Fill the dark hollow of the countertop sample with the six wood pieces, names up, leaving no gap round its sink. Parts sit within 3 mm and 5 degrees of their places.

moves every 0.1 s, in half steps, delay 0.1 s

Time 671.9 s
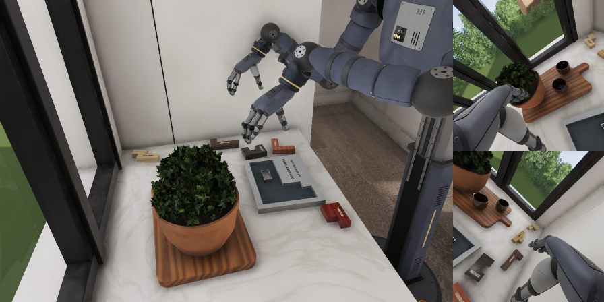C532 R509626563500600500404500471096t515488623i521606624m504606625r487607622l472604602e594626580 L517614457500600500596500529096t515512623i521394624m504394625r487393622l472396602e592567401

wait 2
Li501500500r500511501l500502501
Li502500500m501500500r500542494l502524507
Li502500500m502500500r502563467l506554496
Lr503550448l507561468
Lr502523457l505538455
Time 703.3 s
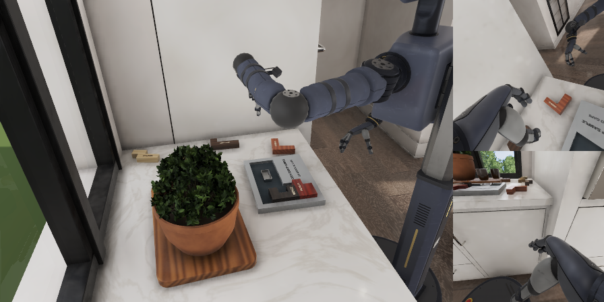C532 R628710569486581443403500525096t515488623i521606624m504606625r487607622l472604602e729667555 L522638539503600498461499408054t515488624i524419626m506419625r490460566l478461560e530596444

R502538501e500540500 L500538500e500540500
R502540501e500540500 L502540501e500540500
R500540500e500540500 L502540501e500540500
R500538500e500540500 L500538500e500540500
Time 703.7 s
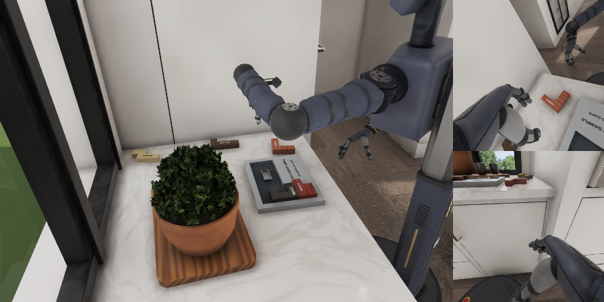C532 R628719569486581443403500525096t515488623i521606624m504606625r487607622l472604602e729676555 L522647539503600498461499408054t515488624i524419626m506419625r490460566l478461560e530604444

R500540500e500540500 L500540500e500540500
R500540500e500540500 L500540500e500540500
R500540500e500540500 L501540498e500540500
R500536500e500540500 L500536500e500540500
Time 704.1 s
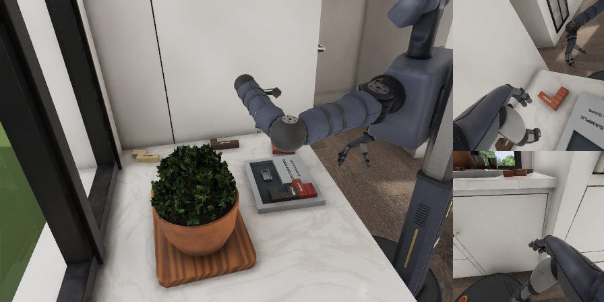C532 R628727569486581443403500525096t515488623i521606624m504606625r487607622l472604602e729685555 L522655539503600498461499408054t515488624i524419626m506419625r490460566l478461560e530613444

R500530500e502540501 L500528500e500538500
R500520500e502532501 L500520500e500530500
R502512501e500516500 L500512500e500516500
Re500504500
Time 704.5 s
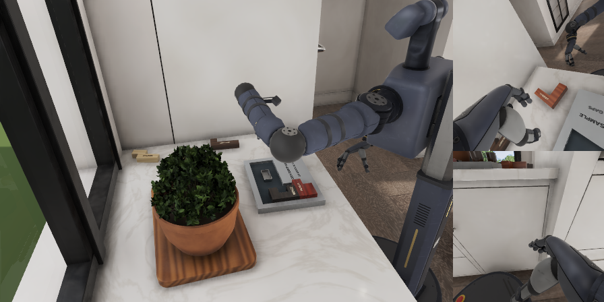C532 R628733569485581443403500525096t515488623i521606624m504606625r487607622l472604602e729691555 L522661539503600498461499408054t515488624i524419626m506419625r490460566l478461560e530619444

R501502498
hold
hold
L487502500500498500500
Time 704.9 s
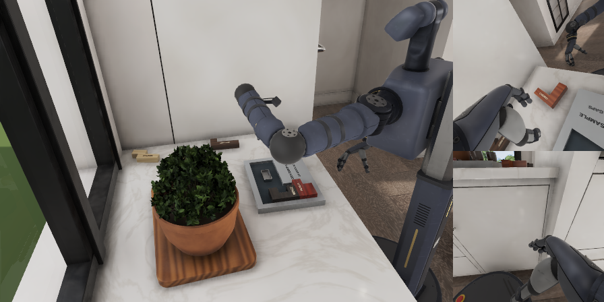C532 R628733569486581443403500525096t515488623i521606624m504606625r487607622l472604602e729691555 L522661539503600498461499408054t515488624i524419626m506419625r490460566l478461560e530620444

L469504500501494503500
L441506502502490505500
L415508505503486508500
L394510506505482509500
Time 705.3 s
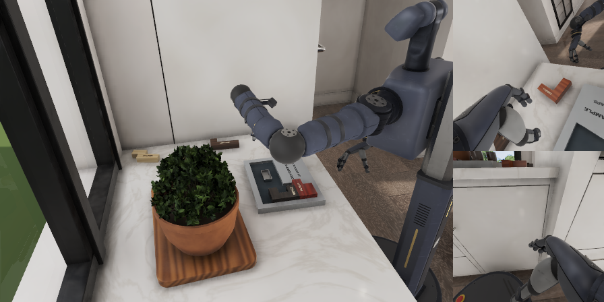C532 R628733569485581443403500525096t515488623i521606624m504606625r487607622l472604602e729691555 L515662539501600498465499407054t515488624i524419626m506419625r490460566l478461560e530619445

L384510505504480511500
L382510504503480513500
L382510504503480513500
L381510506503480513500e480492546
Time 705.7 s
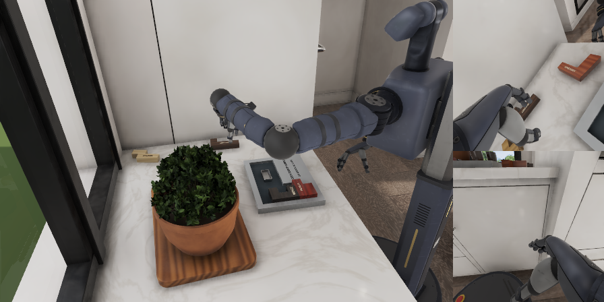C532 R628733569485581443403500525096t515488623i521606624m504606625r487607622l472604602e729691555 L491664540494600500478499402054t515488624i524419626m506419625r490460566l478461560e526619451

L380510508503480513500e479490552
L378510507502480514500e477496560
L384514505501480512500e478502567
L394524506501480512500e479506570
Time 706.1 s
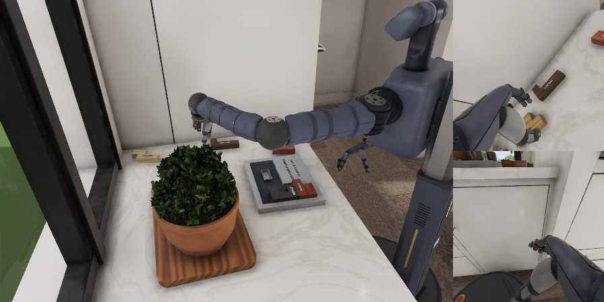C532 R628733569485581443403500525096t515488623i521606624m504606625r487607622l472604602e729691555 L461666541485599500495500400054t515488624i524419626m506419625r490460566l478461560e521618466

L411532505501484512500
L443534503501490507500
L474530503500496504500
L492516503
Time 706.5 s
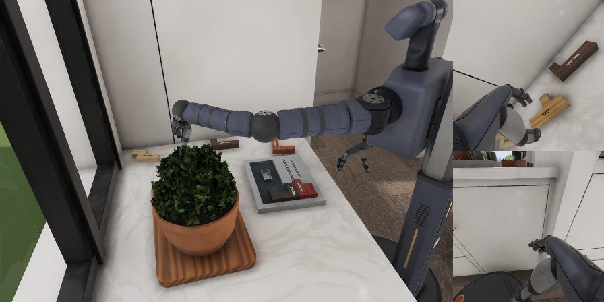C532 R628733569486581443403501525096t515488623i521606624m504606625r487607622l472604602e729691555 L445673542480598499505500400054t515488624i524419626m506419625r490460566l478461560e518621476

hold
hold
hold
hold
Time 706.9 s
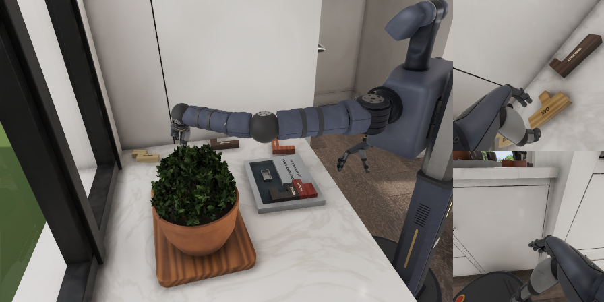C532 R628733569486581443403500525096t515488623i521606624m504606625r487607622l472604602e729691555 L444674542479598499505500400054t515488624i524419626m506419625r490460566l478461560e518621476

hold
hold
L502498501
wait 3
L500508500500498500500t500491500i500508500m500508500
L503516499t500488500i500512500m500512500
